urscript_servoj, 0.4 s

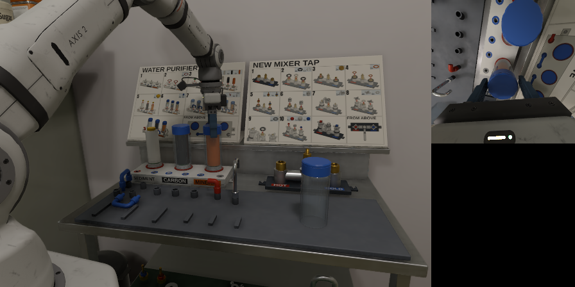R joints 3 46 69 0 64 63, 725 -31 156, 0 0 -100, 91 42 0, 67. Torso joints 508. Camera -92 -338 343, 91 33 -25, 33 -94 -4
servoj([0.0478, 0.8098, 1.2118, 0.0039, 1.1206, 1.0924])
rq_move(99)
set_torso([0.508])

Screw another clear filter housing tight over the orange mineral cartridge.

servoj([0.0469, 0.8098, 1.2130, 0.0017, 1.1208, 0.1590])
